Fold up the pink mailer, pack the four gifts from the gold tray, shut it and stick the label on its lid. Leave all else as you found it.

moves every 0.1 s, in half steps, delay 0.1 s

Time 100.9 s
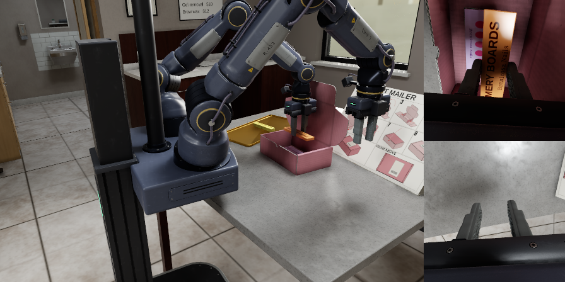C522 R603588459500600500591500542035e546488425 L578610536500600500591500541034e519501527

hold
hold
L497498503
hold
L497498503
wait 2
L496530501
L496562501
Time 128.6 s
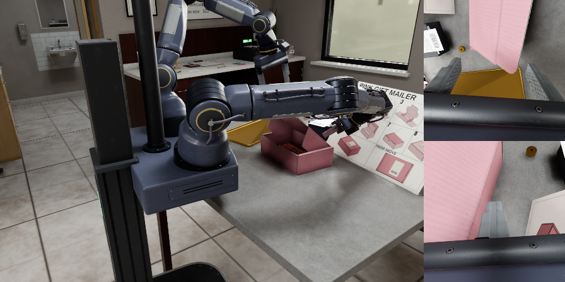C522 R603615537449566555574500567000e579552451 L558566538524597510412526461090e476478563

R469538513 L542498398
R481516503 L523498441500500500500
R493504501
hold
hold
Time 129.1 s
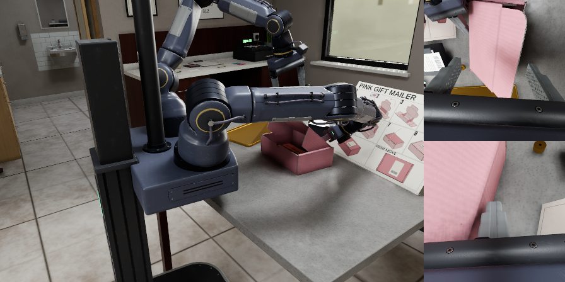C522 R599622540450567555574500567000e579557452 L566566521523597511412526460090e490481555

hold
hold
R497496500
L496498501
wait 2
L495542497507500486500
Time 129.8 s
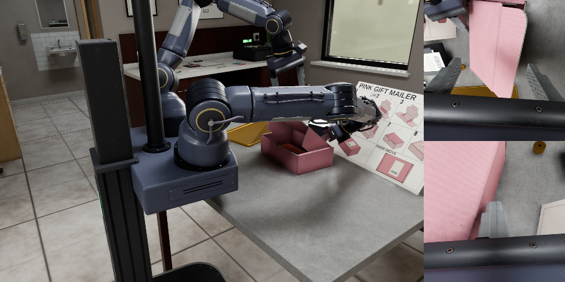C522 R599622540450567555574500567000e579557452 L565565522524597511412526461090e490480555

L495582497511500475500
L503600500507502481500
L521592509
L534592516502500499500
L538588517
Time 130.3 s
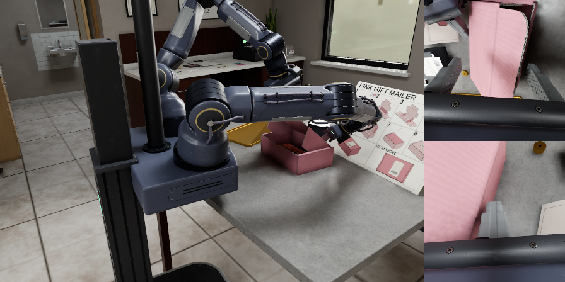C522 R599621540450567555574500567000e579557452 L567583522534593515415538462090e496482551

L530568514500500497500
L520548512500500494500
L504530505504500492500
L496524501505500490500
L496524501505500490500
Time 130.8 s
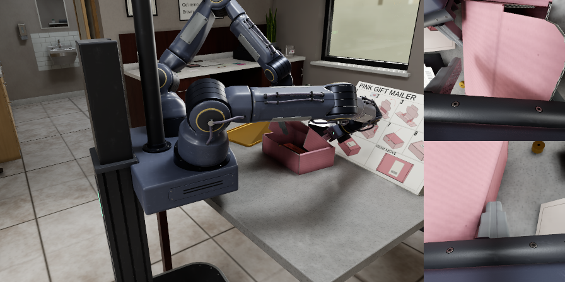C522 R599622540450567555575500567000e579556452 L574599525537591516416540463090e507489546

L500524503505500488500
L509522508507500486500e515508469
L518518511507500484500
L527512516507500481500
L535510520509500479500
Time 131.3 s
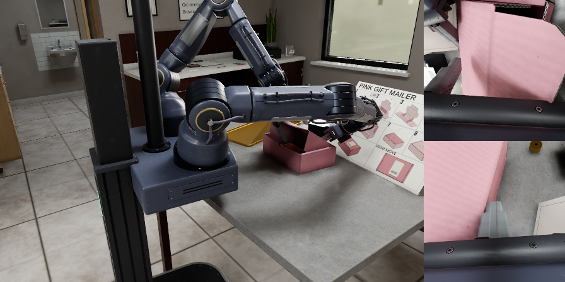C522 R600622540452567556575499566000e579556452 L574604525546586521421550465090e508490538

L539510522509500479500
L539508522509500482500
L540502519509500482500
R492498499500498500500 L540500519507500484500
L527496514504500489500
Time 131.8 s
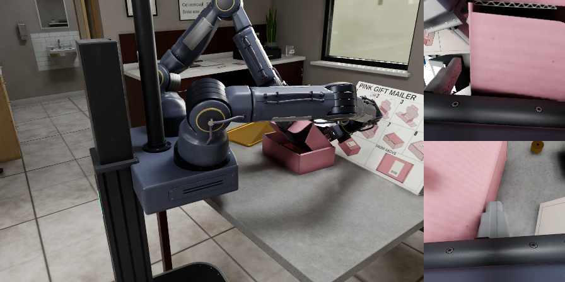C522 R599622540451567556575500566000e579556452 L583606529559577526430564469090e513494531

L508492506
L478468493
R493500501 L452442480
L437424472
L434422472
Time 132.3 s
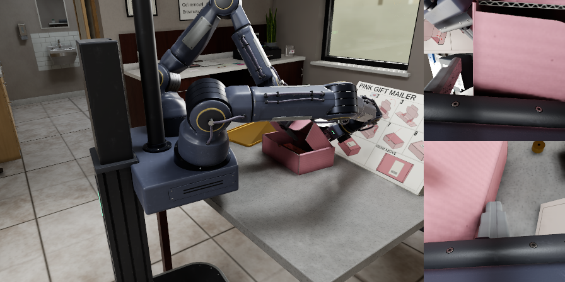C522 R599621540450567555574500567000e579556452 L581601529562573527433568470090e509490532

L436424473
L437424475500500500480
L451424479496500508500
L471428488493498516460
L515444508493500519500
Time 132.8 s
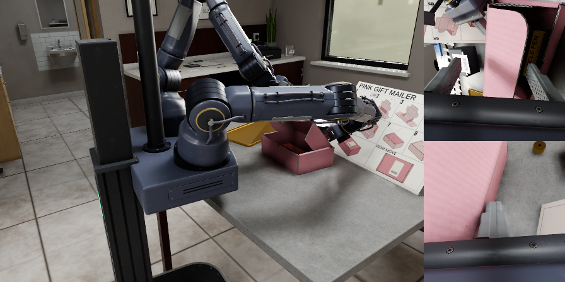C522 R599622540450567555574500567000e579556452 L566582522561575527432567470090e490477535

L548464522493500516500
L542482522
L518492509
hold
hold
